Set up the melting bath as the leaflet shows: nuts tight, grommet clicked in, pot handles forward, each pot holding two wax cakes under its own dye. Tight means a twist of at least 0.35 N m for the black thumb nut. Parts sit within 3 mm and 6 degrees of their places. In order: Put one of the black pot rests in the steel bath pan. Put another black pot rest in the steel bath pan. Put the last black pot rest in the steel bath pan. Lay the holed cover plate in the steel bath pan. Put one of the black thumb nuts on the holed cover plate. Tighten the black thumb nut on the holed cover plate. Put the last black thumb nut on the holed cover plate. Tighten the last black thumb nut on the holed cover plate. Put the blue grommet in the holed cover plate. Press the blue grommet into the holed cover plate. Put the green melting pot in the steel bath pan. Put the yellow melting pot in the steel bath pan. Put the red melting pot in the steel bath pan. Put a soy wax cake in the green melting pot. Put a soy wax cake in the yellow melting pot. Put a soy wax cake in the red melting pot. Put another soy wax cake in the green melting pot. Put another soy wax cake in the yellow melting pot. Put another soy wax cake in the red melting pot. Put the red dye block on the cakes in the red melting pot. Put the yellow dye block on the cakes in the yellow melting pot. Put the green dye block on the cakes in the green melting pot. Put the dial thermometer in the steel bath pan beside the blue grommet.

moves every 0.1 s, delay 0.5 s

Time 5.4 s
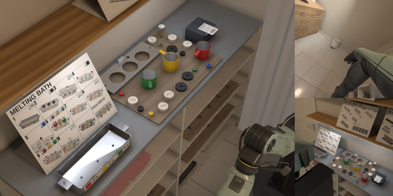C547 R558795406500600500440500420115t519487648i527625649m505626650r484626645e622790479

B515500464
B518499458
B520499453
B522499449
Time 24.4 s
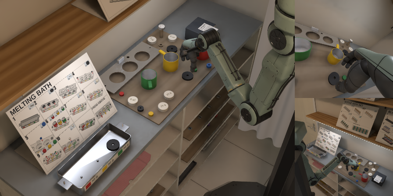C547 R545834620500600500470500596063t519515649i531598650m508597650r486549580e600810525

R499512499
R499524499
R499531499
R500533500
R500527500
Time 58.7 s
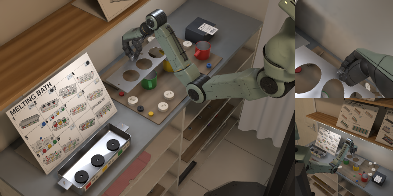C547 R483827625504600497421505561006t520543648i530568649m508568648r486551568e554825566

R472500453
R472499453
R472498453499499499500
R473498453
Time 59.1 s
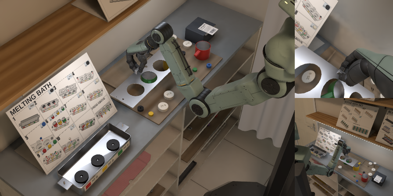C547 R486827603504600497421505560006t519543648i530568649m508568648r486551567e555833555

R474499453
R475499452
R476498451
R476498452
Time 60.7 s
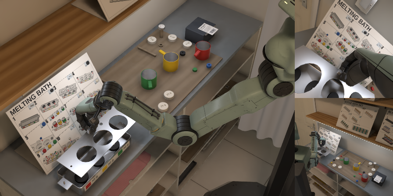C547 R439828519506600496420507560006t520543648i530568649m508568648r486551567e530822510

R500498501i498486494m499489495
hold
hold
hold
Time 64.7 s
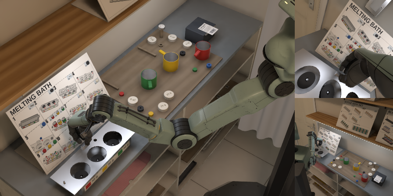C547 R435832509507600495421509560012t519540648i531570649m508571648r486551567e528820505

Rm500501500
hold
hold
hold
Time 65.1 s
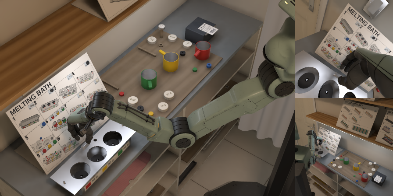C547 R435829509507600495421509560026t519533648i531578650m508578650r486549575e527818505

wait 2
R500501500e502498500
Re504496501
Re504495501
Re504495501
Re505494501
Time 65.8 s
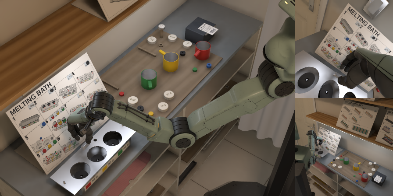C547 R435829509507600495421509560026t519533649i531578650m508579650r486549579e527818505

Re506492501
Re506491501
Re506491501
Re507490501
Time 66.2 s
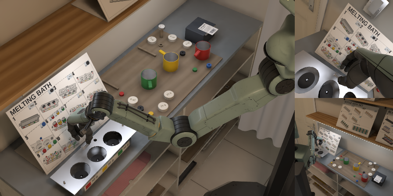C547 R435829509507600495421509560026t519533649i531578650m508579650r486549579e528817505

Re508489501
Re508488501
Re507488501
Re507488501
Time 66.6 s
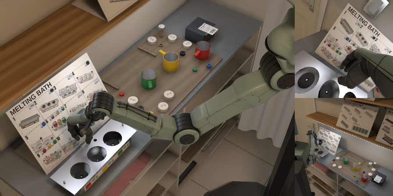C547 R435829509507600495421509560026t519533649i531578650m508579650r486549579e531813505

Re507488501
Re507487501
Re507486501
Re507485501
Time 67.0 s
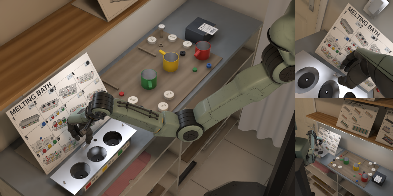C547 R435829509507600495421509560026t519533649i531578650m508579650r486549579e533808506

Re506485501
Re506486501
Re506486501
Re505485501
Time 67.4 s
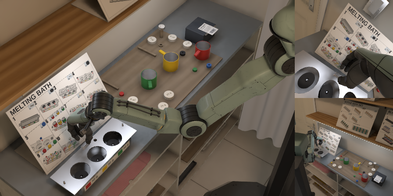C547 R435829509507600495421509560026t519533649i531578650m508579650r486549579e536802506

Re505484501
Re505484501
Re505484501
Re504484501
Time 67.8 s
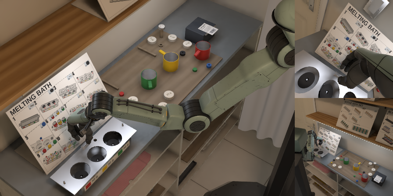C547 R435829509507600495421509560026t519533649i531578650m508579650r486549579e539796506

Re504484500
Re504483500
Re503484500
R500499500e502487500
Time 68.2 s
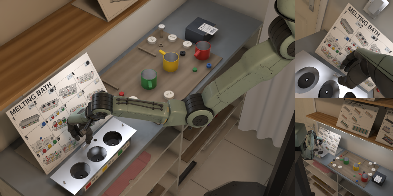C547 R435829509507600495421509560026t519533649i531578650m508579650r486549579e541788506

Re502490500
Re502491500
Re502493500
hold
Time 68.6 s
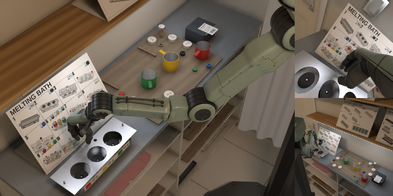C547 R435829509507600495421509560026t519533649i531578650m508579650r486549579e542781507

Re501496500
hold
hold
hold
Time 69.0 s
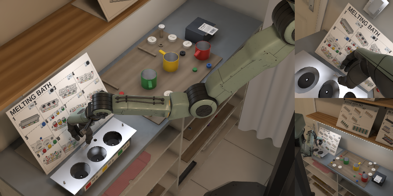C547 R435829509507600495421509560026t519533649i531578650m508579650r486549579e543776507

hold
R508499511t500498499i500503500m500502500
R516499524t500494499i500506500m500506500
R523500534500500501500t500494500
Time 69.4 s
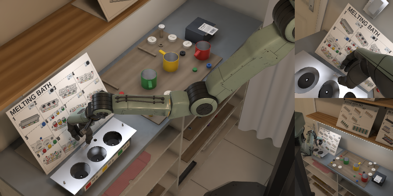C547 R435829509507600495421509560026t519533649i531578650m508579650r486549579e543774507

R528500541500499501500
R530500543
R530500543501499500500
R529501543
R529501543
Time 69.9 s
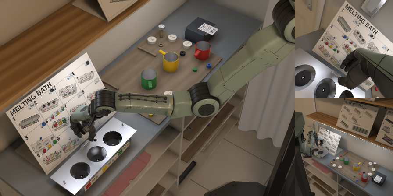C547 R438829514507600495421509560030t519532648i531581650m508581650r486549579e546777509

R529500544501500500500
R530500544
R530500543500499500500
R530501543
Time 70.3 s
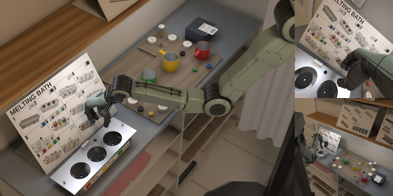C547 R451829532505600496420507559038t519527649i531584650m508585650r486549579e559785516

R529501543501500500500
R529500543501500501500
R529500543501499501500
R530500544
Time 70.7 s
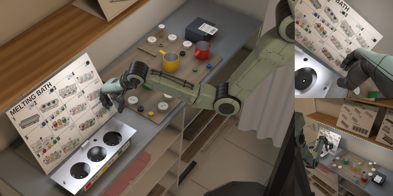C547 R464829551505600496420506559038t519527649i531584650m508585650r486549579e571790522

R530500543
R529501543501500500500
R529501543501499500500
R530500543
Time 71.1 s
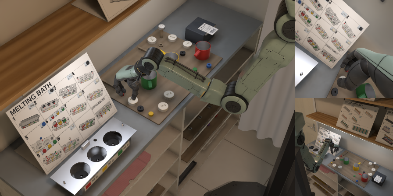C547 R478829570504600497419505558038t519527649i531584650m508585650r486549579e580793525

R529500543501500500500
R529500543501500501500
R530500543
R530500543501499500500
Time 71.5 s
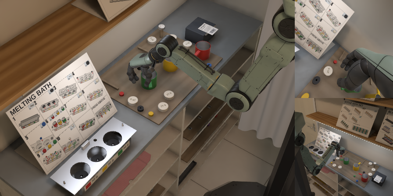C547 R491829589503600497418504557038t519527649i531584650m508585650r486549579e585793529

R529500543
R529500544
R529500543501500500500
R529500543
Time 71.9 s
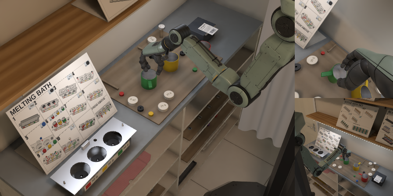C547 R505829608502600498417503556038t519527649i531584650m508585650r486549579e588793535

R530500543501499501500
R530500543
R529501542
R527502540501500500500
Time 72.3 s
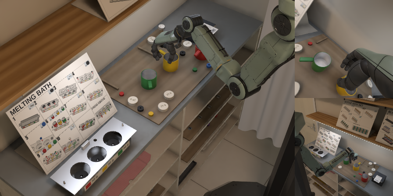C547 R518830627502600499417502555038t519527649i531584650m508585650r486549579e589791543

R521506531
R514508520
R507506509
hold
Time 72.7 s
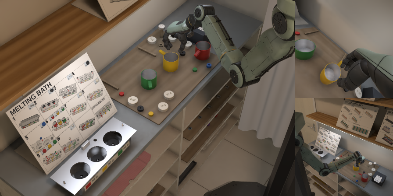C547 R532830646500600499416501554038t519527649i531584650m508585650r486549579e591787555

hold
hold
hold
hold
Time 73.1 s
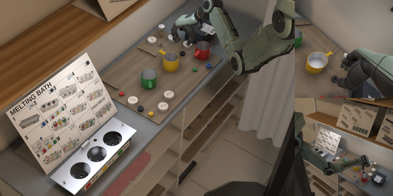C547 R542832659500600499416500554038t519527649i531584650m508585650r486549579e593782565

hold
R499511499
R499524499
R500532499
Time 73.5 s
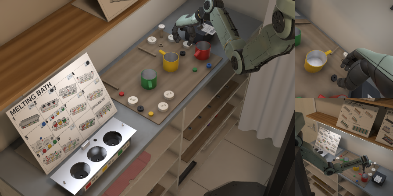C547 R542833660500600500416500554038t519527649i531584650m508585650r486549579e593782565

R500533500
R500527500
R500518500
R500509500
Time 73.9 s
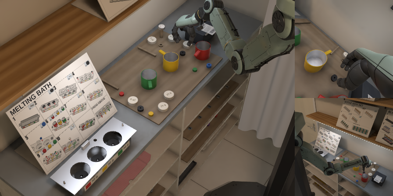C547 R542835660500600500416500554038t519527649i531584650m508585650r486549579e593782565

hold
hold
Rt500503500m500499500
Rt500507500i500496500m500495500
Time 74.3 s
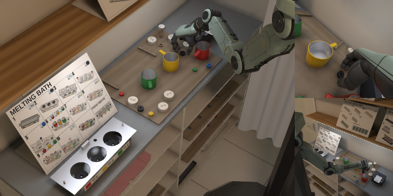C547 R542848660500600500416501554038t519527649i531584650m508585650r486549579e593782565

hold
Rt500505500m500495500
Rt500504500i500496500m500495500
Rt500504500m500495500
Rt500504500i500496500m500495500
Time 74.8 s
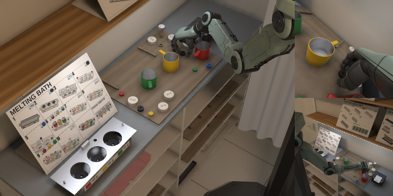C547 R542851660500600500416500554038t519528649i531584650m508585650r486549579e593782565

Rt500505500i500496500m500495500
Rt500499500i500499500m500501500
Rt500505499m500498499
Rt501510497i499497499m499496498r500500497
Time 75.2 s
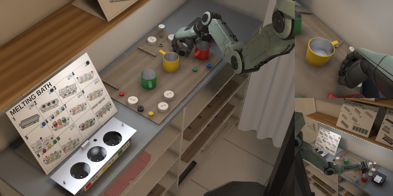C547 R542851660500600500416500554026t519534649i531580650m508579650r486549579e593782565

Rt501514496i499495499m499493498
R500498499i499495498r500500496
R500487499i499493498r500500497
R499474498500499500500m500493497r500500497
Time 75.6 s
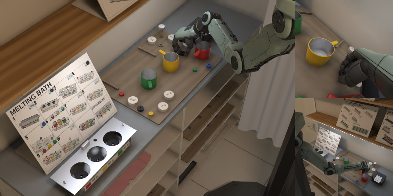C547 R542850660500600500416500554021t519536649i531577650m508575650r486549579e593782565

R496465493500498500500r500501497
R493462486500496500500t500512497r500501497
R488465477499493500500
R483470469499491500500m500494498r500501497
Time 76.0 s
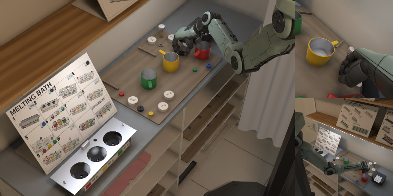C547 R542850660500600500416500554019t520539648i531577650m508575650r486549576e593782565

R479478463499489500500
R477486458499487500500r500501497
R476492456499486500500
R475496454499486500500
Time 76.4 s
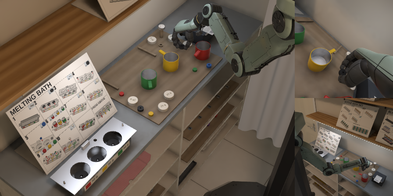C547 R540836657500600501414500552018t520538649i530577650m508574650r486550572e593784562

R474499453499486500500
R474500453499486500500
R474501453499486500500
R474501454499486500500
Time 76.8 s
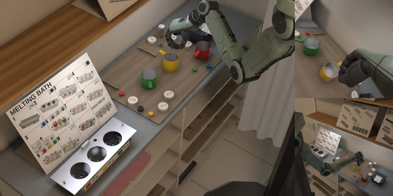C547 R531826641500600501407500537019t519538649i530577650m508575650r486551569e591787556

R475501453499486500500
R475500453499486501500
R475500453499486501500
R475500454499485500500
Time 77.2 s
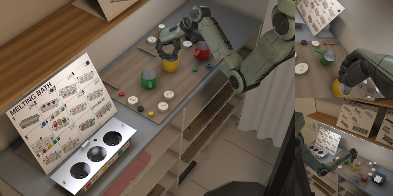C547 R520825621500600501401500517019t519538649i530577650m508575650r486551568e589790547

R475500454499486500500
R474500454499486500500
R475500454499486500500
R475500454499486501500
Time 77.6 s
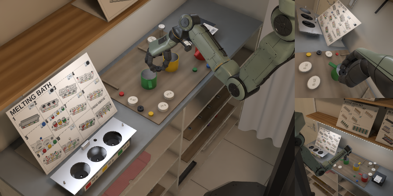C547 R509825601500600501400500496019t519538649i530577650m508575650r486551568e588792541

R475500454499486501500
R475500454499486501500
R475500455499487500500
R475501455499487500500
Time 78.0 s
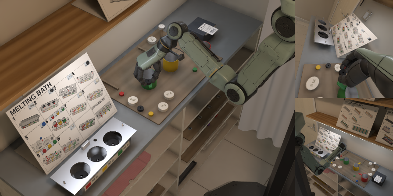C547 R497825581501600501403501475019t519538649i530577650m508575650r486551568e584792536

R476502456499487501500
R477503459500487501500
R482506467500490501500
R488507477499494501500
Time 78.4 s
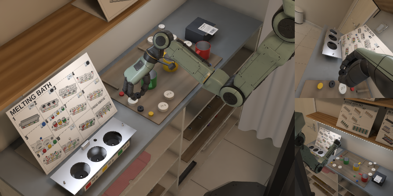C547 R486825561500600501411500454019t519538649i530577650m508575650r486551568e579791533

R494505489499497500500
hold
R500499500
hold
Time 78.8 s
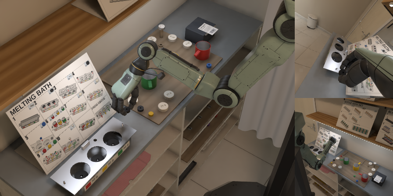C547 R475826542500600501422501438019t519538649i530577650m508575650r486551568e571789530

hold
hold
hold
R500507502
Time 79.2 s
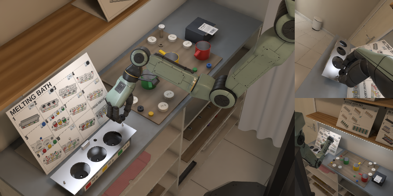C547 R471828536501600501426501433019t519538649i530577650m508575650r486551568e568788529

R500514502
R500516501
R500513500
R500507500
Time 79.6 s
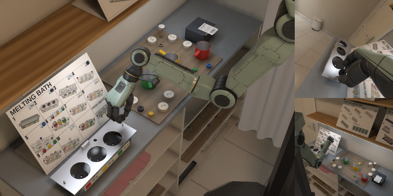C547 R471828536500600500426500433019t519538649i530577650m508575650r486551568e568788529

R500502500
hold
hold
R500503500
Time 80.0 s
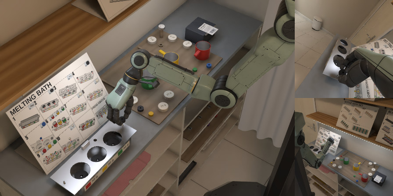C547 R471833536500600500426500433019t519538649i530577650m508575650r486551568e569788529

R501506500
R501505500
hold
hold
